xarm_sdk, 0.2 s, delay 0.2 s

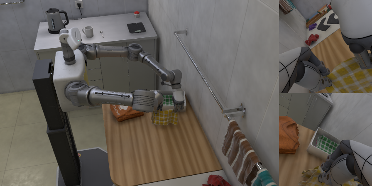R 556 -93 141, 0 0 -100, 41 91 0, 0, tips 16 37 135, 25 53 135, 6 54 136, -11 53 132. L 687 -114 141, 0 0 -100, -5 100 0, 0, tips 17 -43 135, 26 -56 136, 9 -56 137, -12 -51 132. Base. Camera 237 -1408 1400, 12 76 -63, 98 -18 -3
right.set_servo_cartesian([556.3, -93.2, 140.9, -180.0, 0.0, 155.8])
right.set_gripper_position(0)
right.move_thumb(16.3, 37.4, 135.1)
right.move_index(25.0, 52.6, 135.2)
right.move_middle(6.1, 54.5, 136.2)
right.move_ring(-11.0, 52.8, 132.5)
left.set_servo_cartesian([687.1, -113.7, 141.4, 179.9, 0.0, -177.3])
left.set_gripper_position(0)
left.move_thumb(17.3, -43.1, 134.7)
left.move_index(25.6, -56.5, 136.4)
left.move_middle(9.4, -56.2, 137.2)
left.move_ring(-11.6, -51.1, 131.5)
base.move(0.0, 0.0, 0.0)

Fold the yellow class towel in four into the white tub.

right.set_servo_cartesian([562.5, -63.6, 136.6, -179.9, -0.2, 153.9])
right.move_thumb(21.3, 75.4, 117.1)
right.move_index(19.4, 33.9, 126.3)
right.move_middle(5.4, 42.2, 129.7)
right.move_ring(-10.9, 51.1, 131.8)
left.set_servo_cartesian([695.4, -88.5, 137.6, 179.9, 0.2, -177.0])
left.move_thumb(21.3, -78.4, 117.5)
left.move_index(19.9, -35.5, 126.3)
left.move_middle(5.8, -41.8, 129.7)
left.move_ring(-11.6, -51.3, 131.6)
